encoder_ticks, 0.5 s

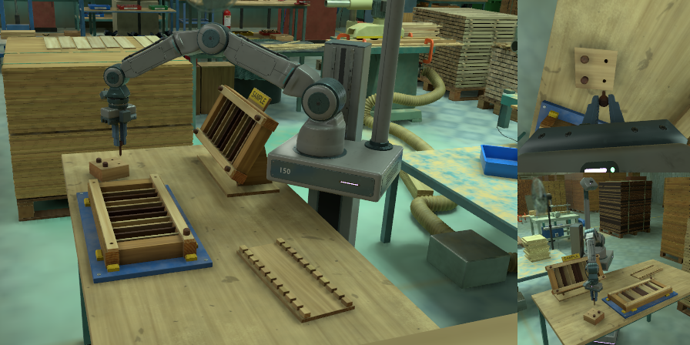R joints 87 62 14 58 -14 62 33, 175 -666 128, 0 1 -100, -96 28 0, 16. Torso joints 613. Base. Camera 1730 534 754, -86 -38 -35, -42 91 4
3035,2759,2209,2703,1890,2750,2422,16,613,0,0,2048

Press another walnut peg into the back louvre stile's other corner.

2992,2577,2200,3028,1907,2607,2507,0,613,0,0,2048
